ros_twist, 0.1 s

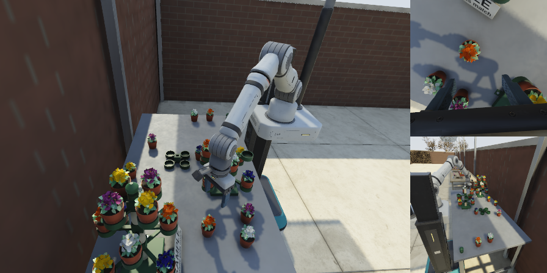R 561 -415 909, 0 0 -100, -81 -58 0, 78. Base. Camera 1070 -534 1506, -83 10 -55, 8 99 7

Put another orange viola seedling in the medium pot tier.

twist: {linear: {x: 0.092, y: -0.051, z: -0.115}, angular: {x: 0.00, y: 0.00, z: 0.00}}
gripper: {position: 0.078}
cmd_vel: {linear: {x: 0.000, y: 0.000}, angular: {z: 0.00}}
